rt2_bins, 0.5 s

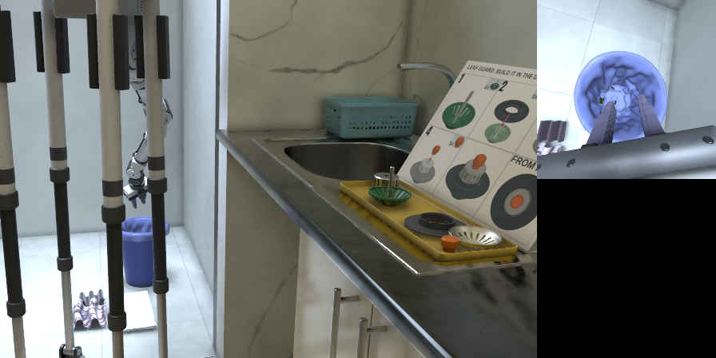R 803 202 389, 50 17 -85, 72 -62 30, 32. Base. Camera -1402 -761 1196, 95 17 -28, 18 -98 4

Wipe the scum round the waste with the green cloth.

0 128 128 128 128 128 128 180 63 109 113
